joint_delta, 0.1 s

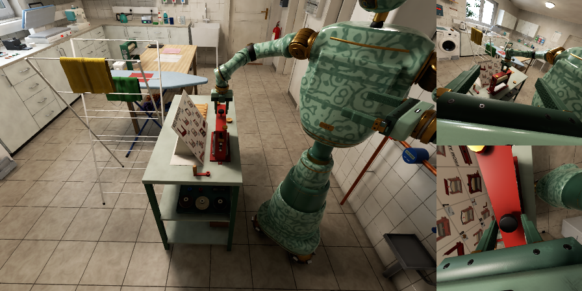R joints -35 68 24 112 100 -102 1, 271 -501 254, -1 0 -100, -68 73 0, 46. L joints 58 40 -38 92 -66 87 -79, 438 102 593, -21 -98 -7, -97 20 9, 110. Torso joints 540. Base. Camera 1022 149 834, -58 -51 -64, -68 74 2

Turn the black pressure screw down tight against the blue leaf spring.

R514485500498504481234500 L501500500500500500501500
